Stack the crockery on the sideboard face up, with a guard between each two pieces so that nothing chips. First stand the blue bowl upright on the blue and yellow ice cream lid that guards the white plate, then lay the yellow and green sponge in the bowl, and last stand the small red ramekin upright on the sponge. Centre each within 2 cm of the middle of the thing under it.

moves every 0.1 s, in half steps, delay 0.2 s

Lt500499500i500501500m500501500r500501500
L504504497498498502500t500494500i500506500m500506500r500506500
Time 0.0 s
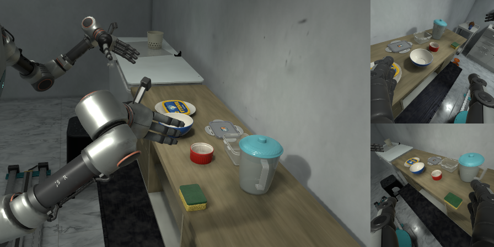C526 R485599451533543584589515457126t500425645i523574647m500574647r477574647e408631384 L439612631570538440441484421126t500576645i523426647m500426647r477426647e341646646

L509510495497494505500t500488500i500512500m500512500r500512500
L517516491495488507500t500488500i500512500m500512500r500512500
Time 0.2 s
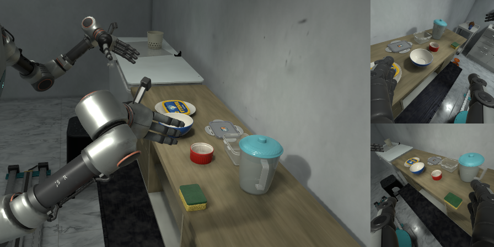C526 R485599451533543584589515457126t500425645i523574647m500574647r477574647e408631384 L439612631570538440442483421126t500574645i523428647m500428647r477428647e341647646

L524522488491484509500t500490500i500511500m500511500r500511500
L528526486490482514500t500493500i500511500m500511500r500511500
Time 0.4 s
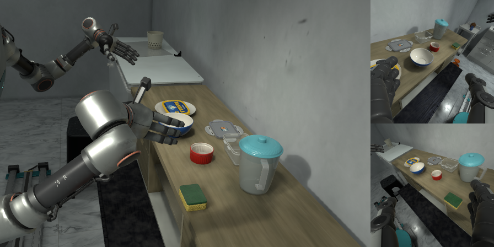C526 R485599451533543584589515457126t500425645i523574647m500574647r477574647e408631384 L442614629572539443447479418108t500564645i523439647m500439647r477439647e341647645

L530528485488482514500t500495500i500511500m500511500r500511500
L532528485488480514500t500495500i500511500m500511500r500511500
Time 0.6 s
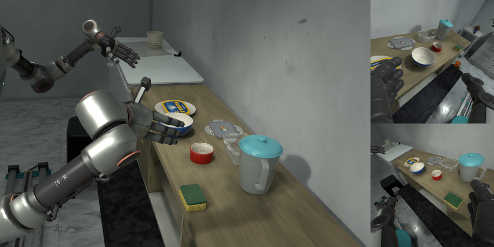C526 R485599451533543584589515457126t500425645i523574647m500574647r477574647e408631384 L445617628574541446454472416098t500560646i523445647m500445647r477445647e342648644

L532530485490478514500t500493500i500511500m500511500r500511500
L534530483490478514500t500492499i500511500m500511500r500511500
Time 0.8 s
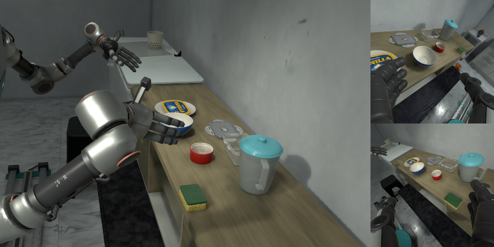C526 R485599451533543584589515457126t500425645i523574647m500574647r477574647e408631384 L448620627575542449460468414091t500559646i523450647m500450647r477450647e343649643

L534530483488480516500t500491499i500512500m500512500r500512500
L532530483488480516500t500490500i500512500m500512500r500512500
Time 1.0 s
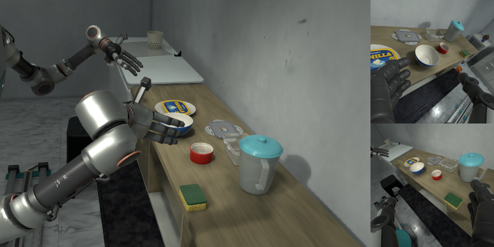C526 R485599451533543584589515457126t500425645i523574647m500574647r477574647e408631384 L452624624577545455471461413078t500553645i523458647m500458647r477458647e344650641

L532528485488478514500t500490500i500512500m500512500r500512500e520510483
L532528485488478514500t500490500i500511500m500511500r500511500e523512480
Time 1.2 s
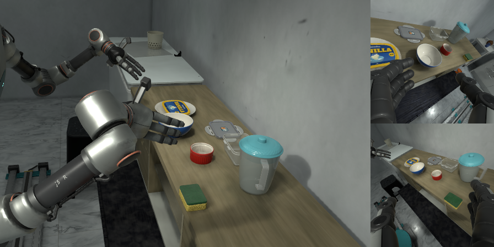C526 R485599451533543584589515457126t500425645i523574647m500574647r477574647e408631384 L455627623577547457478457413069t500550645i523463647m500463647r477463647e346651640

L534530483490480514500t500490500i500506500m500506500r500506500e524508482
L534530483490480516500t500489500i500504500m500504500r500504500e524506482
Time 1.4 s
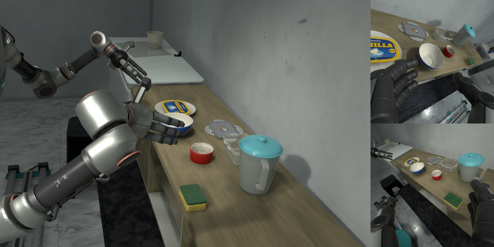C526 R485599451533543584589515457126t500425645i523574647m500574647r477574647e408631384 L460631621578550463490450414054t500543645i523471647m500471647r477471647e348652638

L532530483488478516500t500488500
L532530483488478514500t500495500
